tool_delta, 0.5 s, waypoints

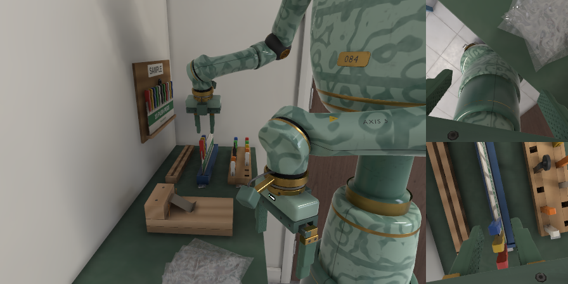R -31 253 855, 3 97 24, 99 0 -12, 36. L 115 331 373, 0 100 0, -39 0 92, 110. Base. Camera 1245, -1 33 94, 100 2 0

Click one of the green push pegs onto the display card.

R572561500499500500500 L500500500 B500500500
